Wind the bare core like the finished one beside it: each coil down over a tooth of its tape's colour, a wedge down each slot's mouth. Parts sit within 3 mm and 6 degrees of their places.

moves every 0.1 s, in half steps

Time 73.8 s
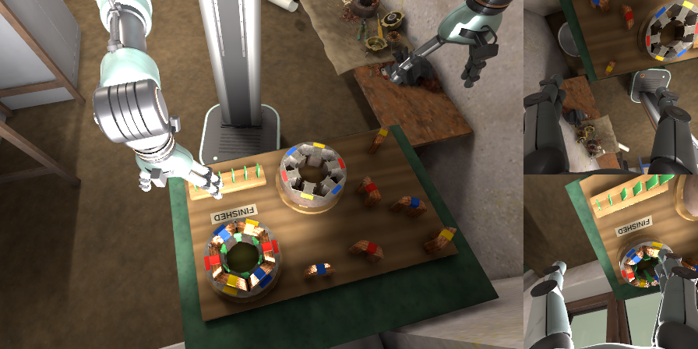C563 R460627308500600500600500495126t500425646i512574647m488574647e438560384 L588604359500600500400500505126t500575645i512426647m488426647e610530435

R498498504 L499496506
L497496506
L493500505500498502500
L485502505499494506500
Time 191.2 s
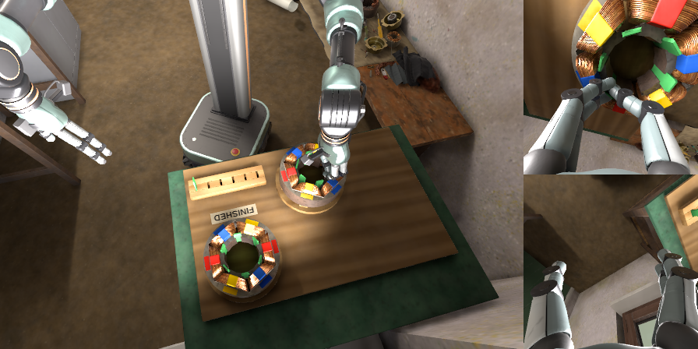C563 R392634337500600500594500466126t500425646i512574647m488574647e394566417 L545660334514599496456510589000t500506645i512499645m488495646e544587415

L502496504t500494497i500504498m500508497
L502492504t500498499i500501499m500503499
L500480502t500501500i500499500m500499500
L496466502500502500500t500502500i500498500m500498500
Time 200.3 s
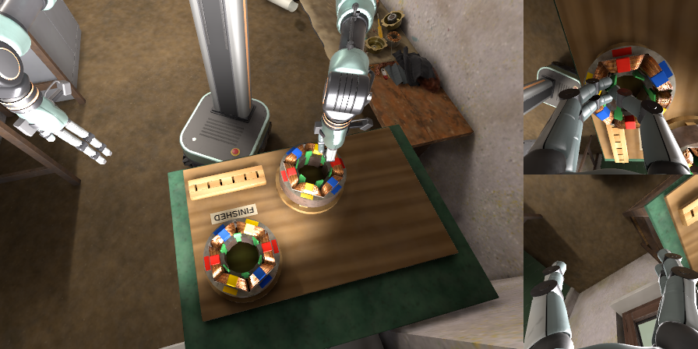C563 R393634337500600500594500466126t500425646i512574647m488574647e394566417 L542654345507599510502510401000t500505645i512494647m488496644e549583418

L500530502
L500522504
L500516504
L500510502
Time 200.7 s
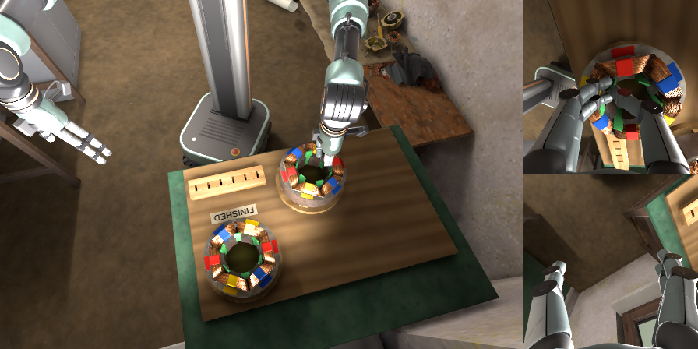C563 R392634337500600500594500466126t500425646i512574647m488574647e394566417 L542659345507599510502510401000t500505645i512494647m488496644e546586417

hold
hold
L502498504t500495498i500509496m500503499
L502494502t500498499i500503499m500501500
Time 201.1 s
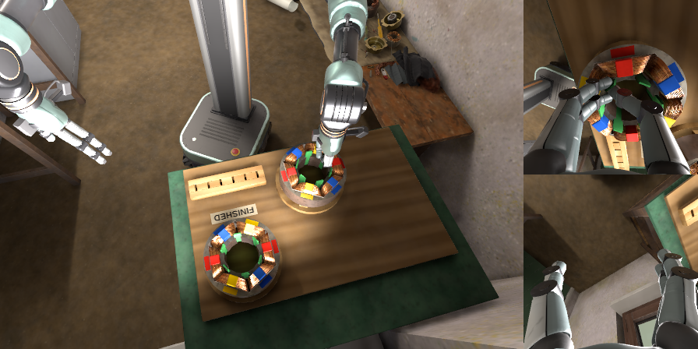C563 R393634337500600500594500466126t500425646i512574647m488574647e394566417 L542660345507599510502510401000t500505645i512494647m488496645e546586417

L500484502t500501500i500499500m500499500
L500470504t500502500i500498500m500498500
L500444504t500503500i500497500m500496500
L498424504t500504500i500496500m500495500
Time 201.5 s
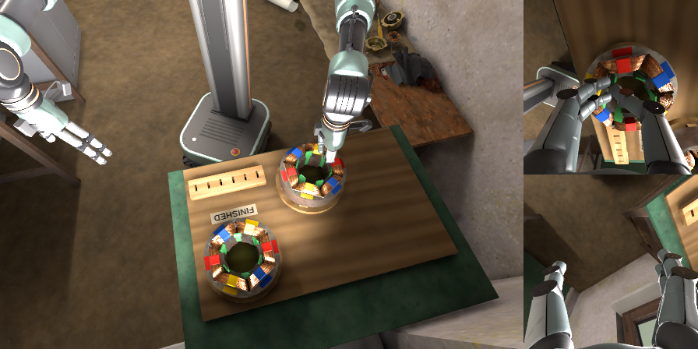C563 R393634337500600500594500466126t500425646i512574647m488574647e394566417 L542652345507599510502510401000t500508645i512491647m488493645e549583418

L491420505t500513500i500488499m500486501
L487426509t500520500i500481499m500478501
L479432512t500526500i500476499m500472501
L472436513t500528500i500473500m500471501
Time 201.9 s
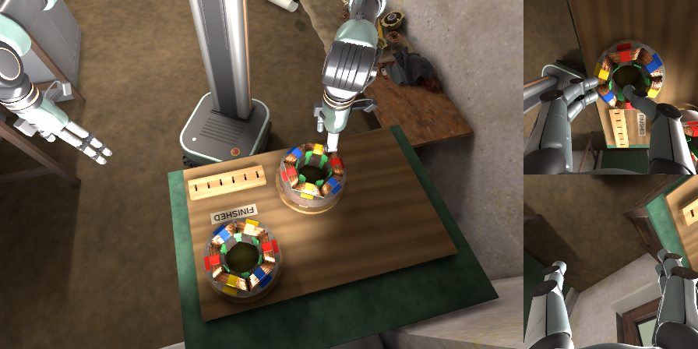C563 R393634337500600500594500466126t500425646i512574647m488574647e394566417 L539637347507599510502510401044t500531646i512471647m488470646e557576418

L466442517t500528500i500472500m500471501
L460452518t500525500i500472500m500472500
L454460521t500528500i500472500m500471500
L452468521t500521500i500478499m500478499
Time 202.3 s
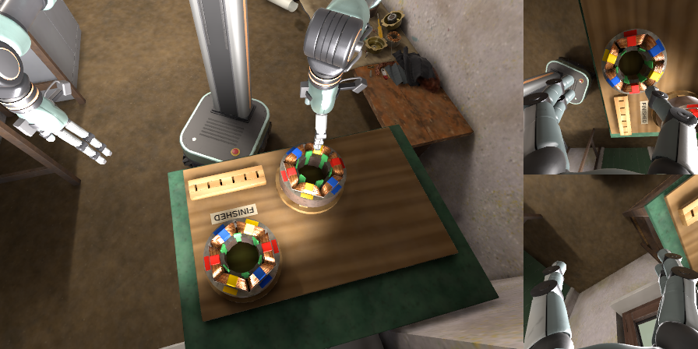C563 R393634337500600500594500466126t500425646i512574647m488574647e394566417 L530628350507599510502510401113t500565646i512436647m488434647e559574417

L462478518t500514500i500486499
L474486513t500506499
Lt500504499
Lt500502499
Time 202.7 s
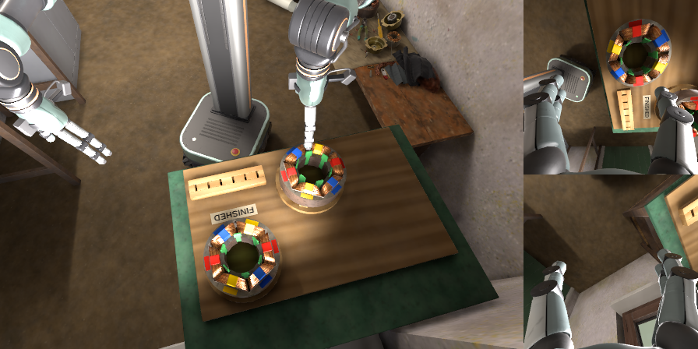C563 R393634337500600500594500466126t500425646i512574647m488574647e394566417 L526625352507599510502510401126t500575645i512426646m488426646e557575417

Lt500501500
L498498502
hold
hold
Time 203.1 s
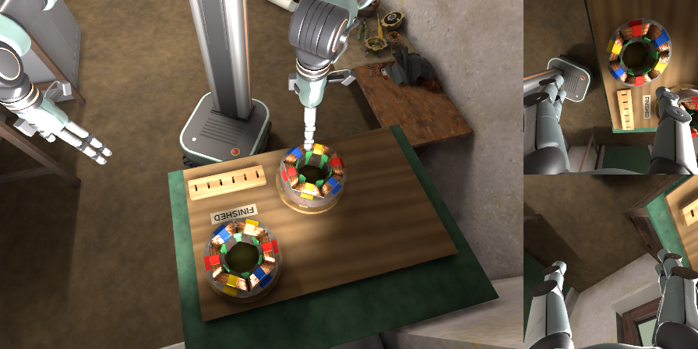C563 R393634337500600500594500466126t500425646i512574647m488574647e394566417 L526626352507599510502510401126t500575646i512426646m488426646e557576417

hold
hold
hold
hold
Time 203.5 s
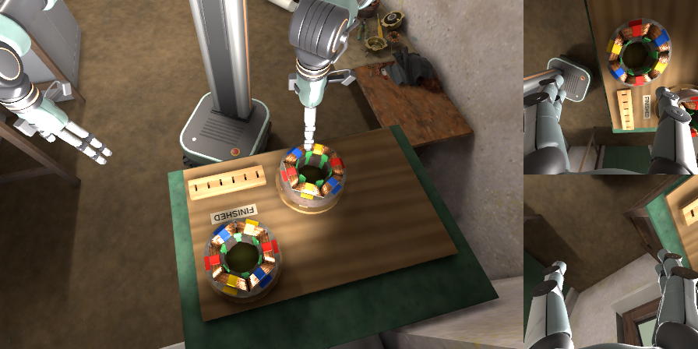C563 R393634337500600500594500466126t500425646i512574647m488574647e394566417 L526626352507599510502510401126t500575646i512426646m488426646e557576417

hold
hold
hold
hold
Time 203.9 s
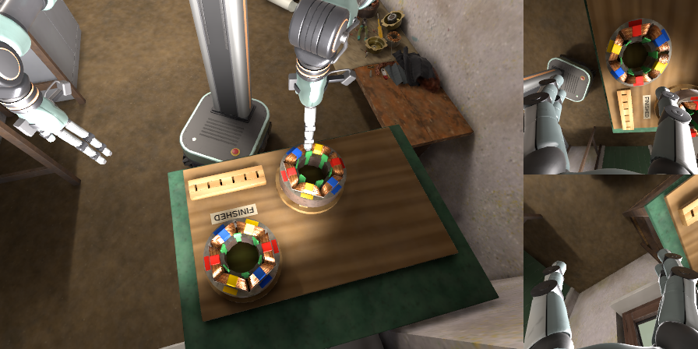C563 R393634337500600500594500466126t500425646i512574647m488574647e394566417 L526626352507599510502510401126t500575646i512426646m488426646e557576417

done
